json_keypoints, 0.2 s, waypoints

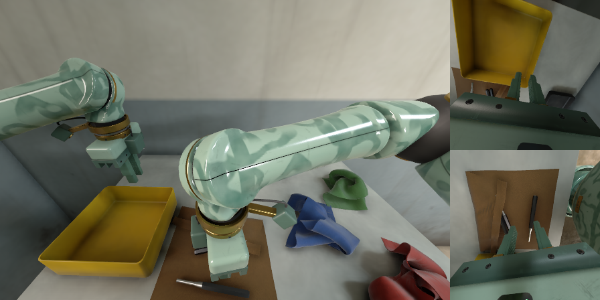R 357 4 932, 0 0 -100, -99 -17 0, 36. L 519 230 990, 8 1 -100, 100 0 8, 17. Base. Head 0 32. Camera 226 0 1244, 85 0 -52, 0 -100 0
{"right": {"points": [356.9, 3.7, 1051.7, 384.7, 8.8, 931.8, 330.0, -0.7, 931.6]}, "left": {"points": [508.9, 228.7, 1109.9, 537.1, 229.9, 991.8, 500.5, 229.8, 988.8]}, "base": [0.0, 0.0, 0.000], "head": [0.000, 0.551]}

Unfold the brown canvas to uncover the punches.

{"right": {"points": [357.6, 1.9, 1051.2, 385.3, 6.7, 931.3, 330.5, -2.4, 931.1]}, "left": {"points": [509.8, 225.0, 1109.4, 536.9, 225.9, 991.1, 500.2, 226.1, 988.4]}, "base": [0.0, 0.1, 0.000], "head": [-0.002, 0.551]}
